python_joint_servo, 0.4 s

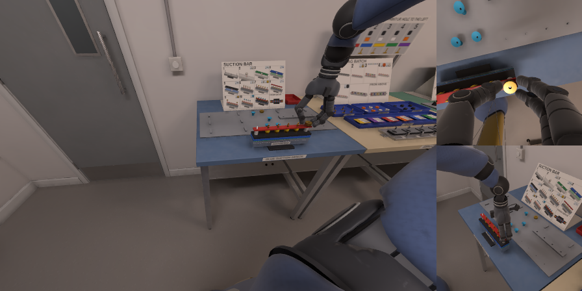R joints 6 147 -28 121 -43 39 -112, 448 -665 109, 0 -1 -100, -62 -79 1, 25, tips 0 -25 177, 15 23 178, -15 24 178. Torso joints 459. Base. Camera 128 -46 428, 69 -36 -63, -47 -88 0
arm.servo_j([0.100, 2.570, -0.497, 2.110, -0.745, 0.676, -1.953])
arm.gripper.move(0.025)
arm.move_thumb(0.000, -0.025, 0.177)
arm.move_index(0.015, 0.023, 0.178)
arm.move_middle(-0.015, 0.024, 0.178)
torso.move(0.459)
base.move(0.000, 0.000, 0.000)

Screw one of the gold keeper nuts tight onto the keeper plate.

arm.servo_j([0.115, 2.556, -0.492, 2.115, -0.766, 0.668, -2.681])
arm.gripper.move(0.017)
arm.move_thumb(0.000, -0.023, 0.176)
arm.move_index(0.015, 0.016, 0.178)
arm.move_middle(-0.015, 0.016, 0.178)
